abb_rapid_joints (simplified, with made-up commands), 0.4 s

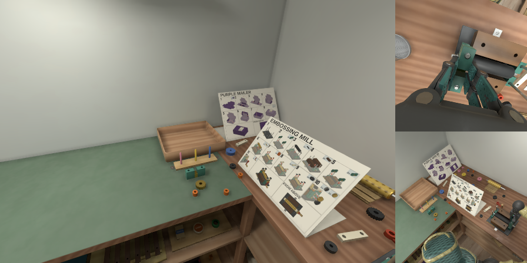R joints 141 83 51 128 102 96 -99, 513 -428 146, -1 0 -100, 60 80 -1, 22. Torso joints 594. Base. Camera 126 49 598, 74 48 -47, 55 -84 0
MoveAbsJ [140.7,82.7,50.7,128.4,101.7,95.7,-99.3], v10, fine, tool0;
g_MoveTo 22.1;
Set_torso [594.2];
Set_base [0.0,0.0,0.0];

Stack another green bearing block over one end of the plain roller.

MoveAbsJ [138.2,83.4,48.3,129.1,98.1,92.2,-99.5], v150, fine, tool0;
g_MoveTo 10.2;
